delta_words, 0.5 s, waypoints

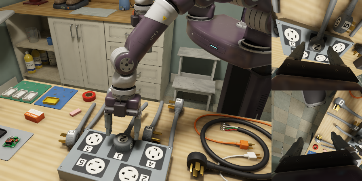R 29 335 852, 0 100 0, 32 0 -95, 94. L -40 482 513, -4 98 -17, 98 0 -19, 76. Camera 578, 0 54 84, 100 0 0

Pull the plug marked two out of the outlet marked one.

R right 0 tipaway 0 L right 1 down 31 near 8 tipaway 0
